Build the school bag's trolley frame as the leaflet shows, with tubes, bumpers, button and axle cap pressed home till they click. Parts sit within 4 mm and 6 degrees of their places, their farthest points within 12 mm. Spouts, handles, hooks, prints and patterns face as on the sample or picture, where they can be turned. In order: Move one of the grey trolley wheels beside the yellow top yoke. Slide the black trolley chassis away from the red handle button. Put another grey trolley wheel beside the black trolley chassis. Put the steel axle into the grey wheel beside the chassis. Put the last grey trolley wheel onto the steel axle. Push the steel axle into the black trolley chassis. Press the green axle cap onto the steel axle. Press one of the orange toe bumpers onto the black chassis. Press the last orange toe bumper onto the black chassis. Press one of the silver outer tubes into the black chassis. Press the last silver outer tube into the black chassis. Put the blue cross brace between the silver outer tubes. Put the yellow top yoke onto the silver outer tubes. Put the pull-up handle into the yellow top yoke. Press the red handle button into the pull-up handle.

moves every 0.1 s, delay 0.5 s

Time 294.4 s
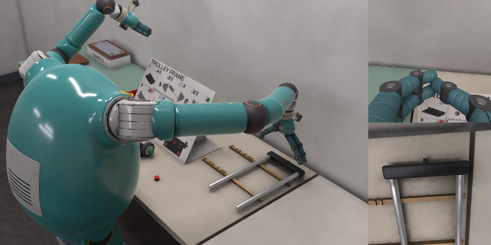C531 R588740597500600500559500419126t500401628i512598631m488598631e548667536 L463665707559564549564500423000t500509642i512502644m488502644e376681673

R500512500 Lt500488495i500509496m500509496
R500507500
Lt500497499i500502499m500502499
Lt500504501i500497501m500497501
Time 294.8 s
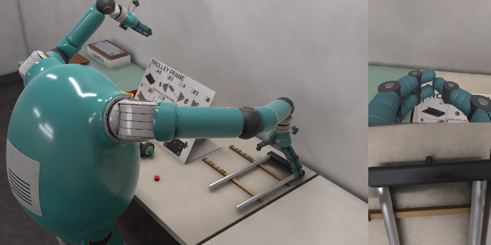C531 R587754598500600500559500419126t500401628i512598631m488598631e545674540 L463665707559564549564500423000t500513644i512499645m488499645e376681673

Lt500505501
Rt500504504i500495503m500495503 Lt500504501i500497501m500497501
R502500500t500505504i500494503m500494503 Lt500499500i500501500m500501500
R503501499500501500500t500505504i500494503m500494503 Lt500493498i500505498m500505498
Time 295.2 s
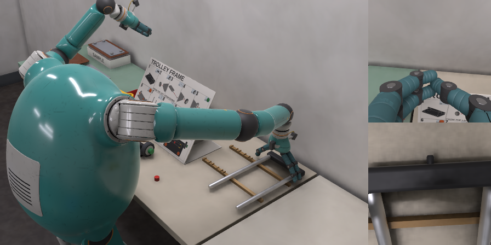C531 R587759598500600500559500420126t500401628i512598631m488598631e544677543 L463665707559564549564500423000t500509643i512502644m488502644e376681673

Rt500505504i500495503m500495503 Lt500488495i500509496m500509496
Ri500495504m500495504
Rt500504503i500495504m500495504 Lt500497499i500502499m500502499
Rt500504504i500495504m500495504 Lt500504501i500497501m500497501
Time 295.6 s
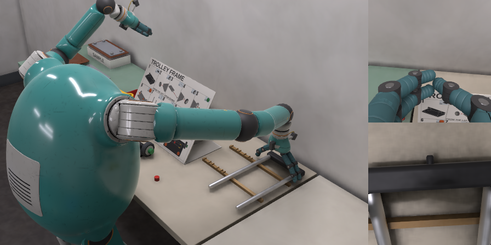C531 R587759598500600500559500420126t500402629i512597632m488598632e544677542 L463665707559564549564500423000t500513644i512499645m488499645e376681673

Rt500504504i500495504m500495504 Lt500505501i500496501m500496501
Rt500505503i500499500m500499500 Lt500504501i500497501m500497501
R500500501t500508505 Lt500499500i500501500m500501500
Rt500511506i500493504m500492504 Lt500493497i500506497m500506497
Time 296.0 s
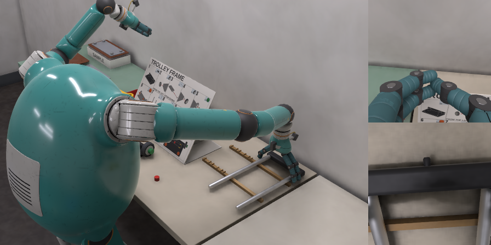C531 R588759598500600500559500419126t500408634i512590636m488591636e543677543 L463665707559564549564500423000t500509643i512502644m488502644e376681673

Rt500525510i500479509m500478509 Lt500488495i500509495m500509495
Rt500540511i500464512m500464512 Li500508496m500508496
Rt500545511i500461512m500461512 Lt500497499i500502499m500502499
Ri500462511 Lt500504502i500497502m500497502
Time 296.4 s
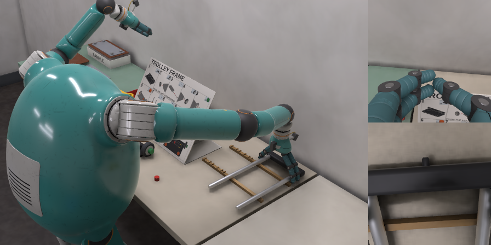C531 R588759598500600500559500419126t500412638i512587639m488587639e543677543 L463665707559564549564500423000t500513644i512499645m488499645e376681673

Lt500505502
Li500497501m500497501
R500500500 Lt500499500i500501500m500501500
R500493500 Lt500492497i500506497m500506497
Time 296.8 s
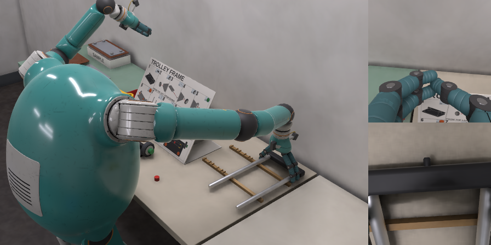C531 R588759598500600500559500419126t500416640i512585640m488585639e543677543 L463665707559564549564500423000t500509642i512502644m488502644e376681673

R501485499 Lt500488494i500509495m500509495
R503477497502499499500 Lt500490495
R506473493503499499500 Lt500497499i500502499m500502499
R513470485507497497500 Lt500504502i500497502m500497502
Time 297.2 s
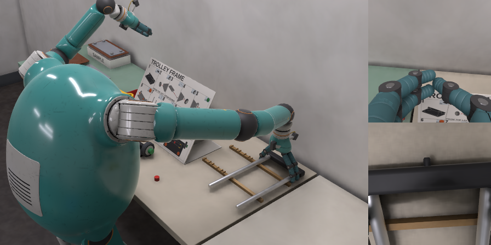C531 R588759598500600500559500419126t500416640i512585640m488585640e543677543 L463665707559564549564500423000t500513644i512500645m488500645e376681673

R520469477511495495500e514479451 Lt500505502i500496502m500496502
R524469471513495494500e511479446
R524469470514495494500 Lt500500499i500500499m500500499
R525469470514494494500t500543510i500461511m500461511 Lt500493497i500506497m500506497
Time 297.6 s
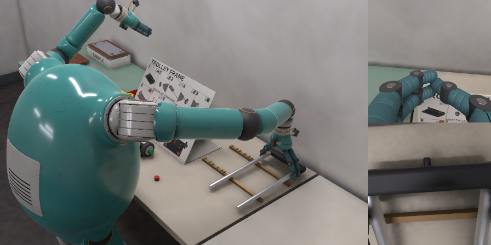C531 R588754597501600501559500420126t500416640i512585640m488585640e546674539 L463665707559564549564500423000t500509642i512502644m488502644e376681673

R524470472513494494500 Lt500488494i500509495m500509495
R520475476510496495500
R515482482508497497500 Lt500497499i500502499m500502499
R508490491 Lt500504502i500497502m500497502
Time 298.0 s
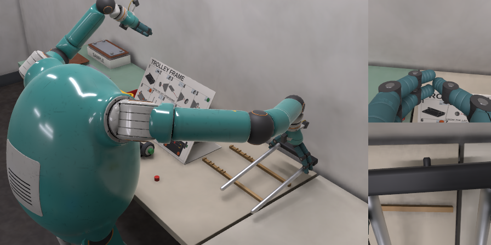C531 R596740589508598516564507424126t500416640i512585640m488585640e551666520 L463665707559564549564500423000t500513644i512499645m488499645e376681673

R503496497501500499500 Lt500505502i500496502m500496502
R500499500500500500500
Lt500499500i500501500m500501500
Lt500493497i500506497m500506497
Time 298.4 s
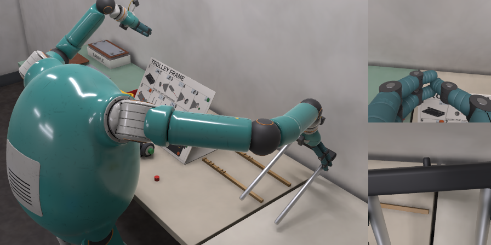C531 R606727577515592535571515431126t500416640i512584640m488584640e551661501 L463665707559564549564500423000t500509642i512502644m488502644e376681673

Lt500488494i500509495m500509495
Lt500490495 B499501500
Lt500497499i500502499m500502499 B498503499
Rt500542511i500461511 Lt500504502i500497502m500497502 B497506498
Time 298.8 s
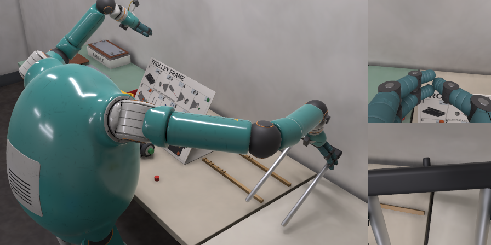C531 R609725575516590539573516433126t500416640i512584640m488584640e550660498 L463665707559564549564500423000t500513644i512499645m488499645e376681673

Lt500505502i500496502m500496502 B496509497
B495511497
Lt500499500i500500499m500500499 B493512496
Lt500492497i500505497m500505497 B492514495
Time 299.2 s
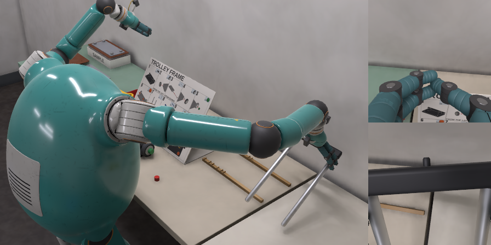C531 R609725575516591539573517433126t500416640i512584640m488584640e550660498 L463665707559564549564500423000t500509642i512502643m488502643e376681673

Lt500488495i500509496m500509496 B491517495
B490520494
R499499501 Lt500497499i500502499m500502499 B489522494
Lt500504502i500497502m500497502 B488523493
